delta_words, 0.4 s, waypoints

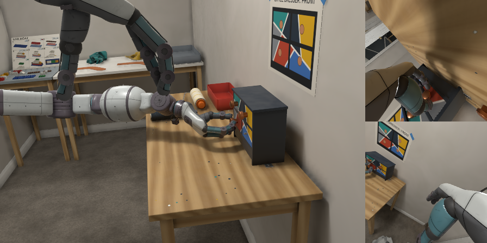R -110 122 458, 0 100 0, 99 0 10, 119, tips 21 -14 152, 30 130 154, 6 130 155. L 135 448 1066, 99 0 11, -11 -34 93, 29, tips 21 -34 153, 34 -82 154, 9 -83 154. Base. Camera 536, -3 38 93, 100 7 0

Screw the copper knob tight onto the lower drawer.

R right 0t500500500 L right 0 tipaway 0 close 10t500495500i500504500m500504500 B500500500
